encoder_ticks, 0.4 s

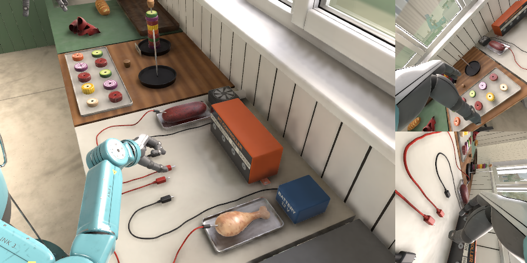R joints 83 52 -73 126 37 -51 -6, 584 -127 75, 67 -11 -74, 26 96 8, 29, tips 15 16 124, 15 77 125, 6 44 74. L joints 45 99 25 117 105 -99 31, 397 405 336, 0 0 -100, -100 0 0, 96, tips 15 12 123, 21 -106 124, 4 -106 125. Torso joints 131. Base. Camera 410 -749 731, 31 69 -65, 91 -41 0
2987,2640,1221,3479,2473,1465,1985,29,15,16,124,15,77,125,6,44,74,2561,3169,2333,3382,3239,917,2401,96,15,12,123,21,-106,124,4,-106,125,131,0,0,2048

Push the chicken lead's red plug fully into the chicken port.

2898,2696,1235,3540,2392,1521,1872,29,15,16,124,16,77,125,6,44,74,2561,3171,2334,3381,3240,917,2401,96,15,12,123,21,-106,124,4,-106,125,131,0,0,2048
